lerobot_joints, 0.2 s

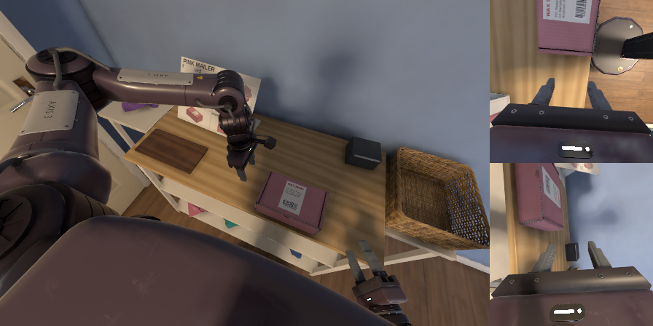R joints 26 79 -117 125 66 9 -43, 326 -208 153, 87 46 -19, 21 0 98, 60. L joints 93 52 -101 115 -72 2 63, 423 161 182, 0 -17 -98, -100 -1 0, 60. Torso joints 801. Base. Camera 119 30 700, 51 24 -82, 42 -91 0
{"right_j1.pos": 26.4, "right_j2.pos": 79.5, "right_j3.pos": -117.1, "right_j4.pos": 125.3, "right_j5.pos": 66.0, "right_j6.pos": 8.7, "right_j7.pos": -43.3, "right_grip.pos": 54, "left_j1.pos": 92.7, "left_j2.pos": 52.3, "left_j3.pos": -101.1, "left_j4.pos": 115.0, "left_j5.pos": -72.1, "left_j6.pos": 2.0, "left_j7.pos": 62.9, "left_grip.pos": 55, "t1.pos": 800.7, "forward.pos": 0.0, "left.pos": 0.0, "turn_left.pos": 0.0}

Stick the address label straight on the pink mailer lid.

{"done": true}
